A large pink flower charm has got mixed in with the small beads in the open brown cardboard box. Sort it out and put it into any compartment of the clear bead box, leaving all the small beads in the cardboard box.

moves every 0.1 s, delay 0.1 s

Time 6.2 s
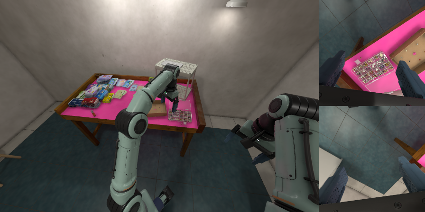C545 R579605294500600500439500579094e551580234 L515620370500600500439500579094e476577307

hold
L497504507501497499500
L493510517503491498500
L487519532505486498500
L481528545506483497487
L476534554507482497500
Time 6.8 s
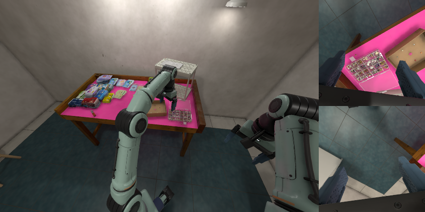C545 R579605295500600500439500579094e551580234 L512623375502600503432499573094e476577308

L474539558507482497479
L473541559508482497500
L474544558508482497487
L474547556508481496500
L476550554507482496488
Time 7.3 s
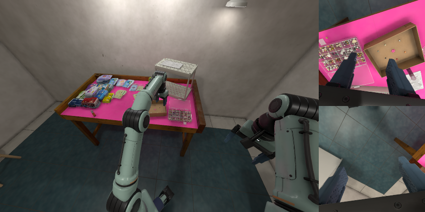C545 R579605294500600500439500579094e551580234 L503638397504599513416496554055e477586318

L477553552507482496500
L479556549507482497487
L482559545508481497500
L484562541508481497500
L487561535508482496500
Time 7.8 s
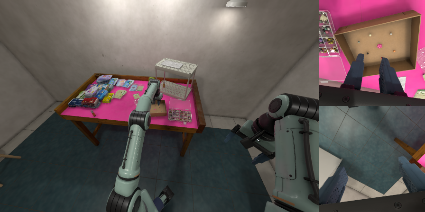C545 R579605294500600500439500579094e551580234 L494659417504597523405496531030e478601329

L491557529507482496500
L494549522507482496500
L497540516507482497500
L498530510506485497500
L500520506
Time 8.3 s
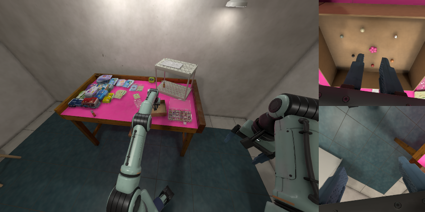C545 R579605294500600500439500579094e551580234 L491680427501595532400499507030e478613334

L499512503
L500507502501498500500
hold
hold
hold
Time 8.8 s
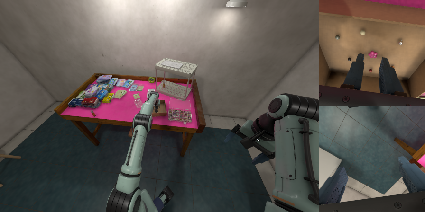C545 R579605294500600500439500579094e551580234 L491684428500594535400500500030e479614335

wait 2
L500502500500501500500
L500504501
L500506501
L500506502
L500506501
L500506500
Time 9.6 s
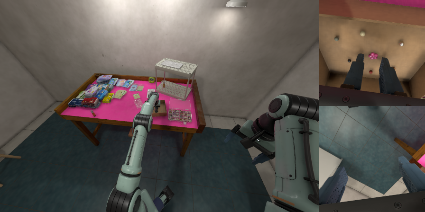C545 R579605294500600500439500579094e551580234 L491685428500594535400500501030e479615335

L500506500
L500507500
L500507500
L500508500
L500500500
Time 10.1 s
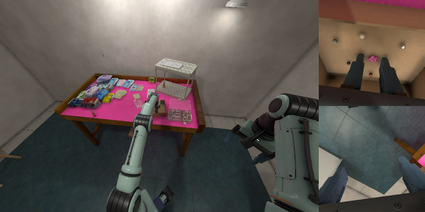C545 R579605294500600500439500579094e551580234 L491687429501594535400500501030e479616336

hold
hold
hold
hold
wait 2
L500500500500500500483
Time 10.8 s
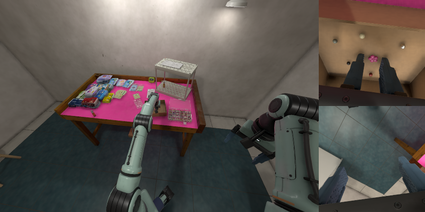C545 R579605295500600500439500579094e551580234 L491687428500594535400500501030e479616336

hold
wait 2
L500498500
L502490498499500500500
L507480495497500500500
L520468486495500500500
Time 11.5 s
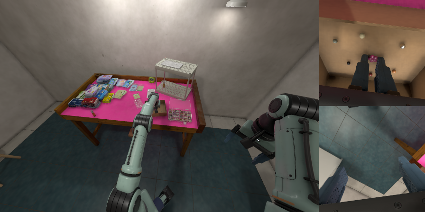C545 R579605295500600500439500579094e551580234 L491686428500594535400500501016e479616335

L534462477492501500500
L547463468491501500500
L555470462490501501500
L560481458489501501500
L562491457489501500500
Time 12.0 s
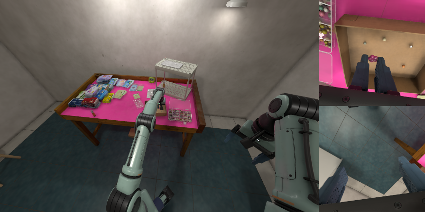C545 R579605295500600500439500579094e551580234 L501675421501596527400500502016e485610332

L562504457489501500500
L560515459490501500500
L550523465491500500500
L538525473492500500500
L523520483
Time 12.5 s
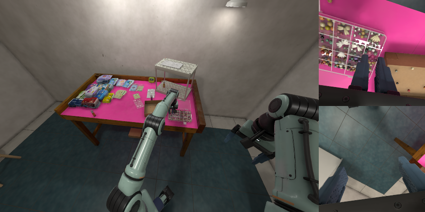C545 R579605294500600500439500579094e551580234 L527675404500599513400500503016e496610328

hold
hold
hold
hold
hold
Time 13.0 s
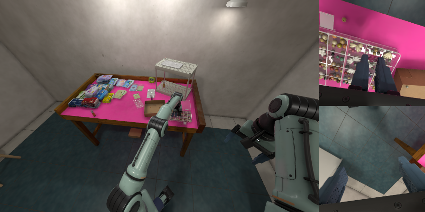C545 R579605295500600500439500579094e551580234 L533680399501600508400500503016e499613328

L500504501
L500508502
L500509502
L500508501500500500510
hold
L499502500
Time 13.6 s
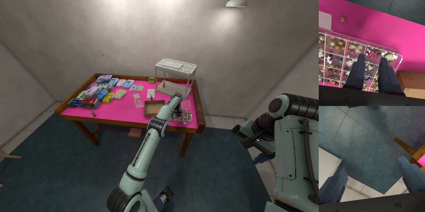C545 R579605294500600500439500579094e551580234 L533682400501600508400500503026e499615329

hold
L500499500500500500517
L500491500
L500480499500500500517
L499464497
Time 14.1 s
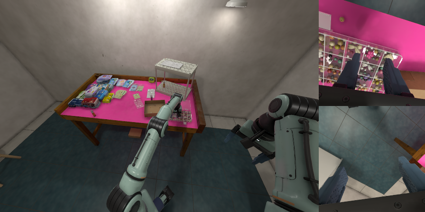C545 R579605294500600500439500579094e551580234 L533682400501600508400500503058e499615329

L499450495500500500517
L498441493
L498438492500500500517
L498444492
L498453492
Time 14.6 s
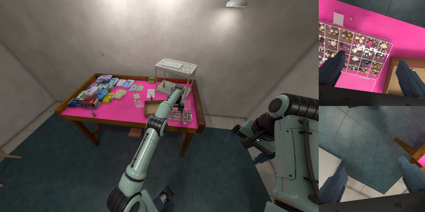C545 R579605295500600500439500579094e551580234 L532662398501600508400501503094e498609327

L498469494
hold
hold
hold
hold
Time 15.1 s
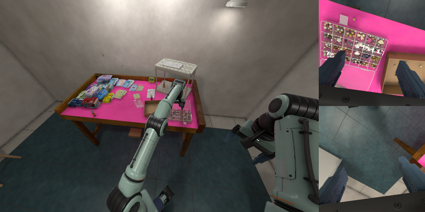C545 R579605295500600500439500579094e551580234 L532652396501600508400500503094e498606326

hold
hold
hold
hold
hold
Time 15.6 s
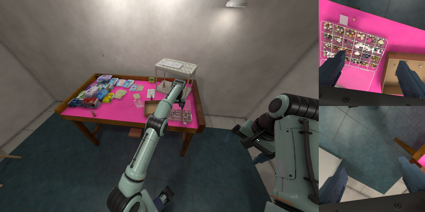C545 R579605294500600500439500579094e551580234 L532652396501600508400500503094e498606326

hold
hold
hold
hold
hold
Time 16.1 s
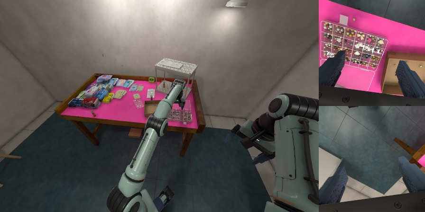C545 R579605294500600500439500579094e551580234 L532652396501600508400500503094e498606326

done
